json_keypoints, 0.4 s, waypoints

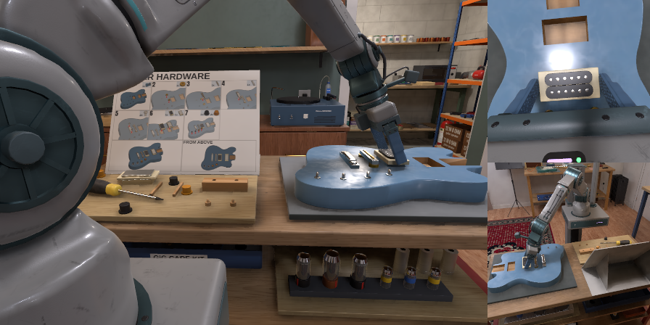R 567 -444 943, -1 -43 -90, -100 0 1, 89. Camera -96 -152 1134, 95 7 -31, 7 -100 -2
{"arm": {"points": [568.3, -393.1, 1051.7, 621.6, -444.6, 942.8, 513.0, -444.4, 943.7]}}

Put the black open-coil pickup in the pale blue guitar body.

{"arm": {"points": [567.6, -392.9, 1044.5, 618.7, -444.4, 935.6, 514.7, -444.2, 936.5]}}
